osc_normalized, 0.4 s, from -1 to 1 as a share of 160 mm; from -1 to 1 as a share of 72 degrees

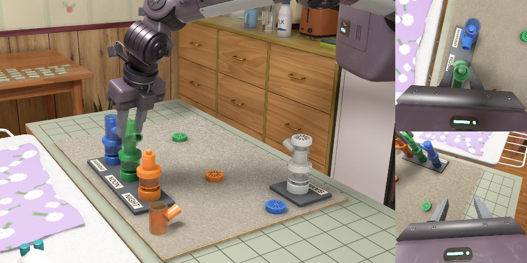R 649 -230 1025, 45 55 -71, 78 -63 0, 58. L 684 150 995, 18 -29 -94, -85 -53 0, 33. Base. Camera 689 1191 1371, -14 -93 -35, -99 14 1

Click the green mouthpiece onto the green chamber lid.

[-0.003, -0.002, 0.001, 0.000, 0.000, 0.000, -0.05, -0.005, 0.007, -0.136, 0.008, 0.007, 0.000, 0.54, 0.000, 0.000, 0.000]
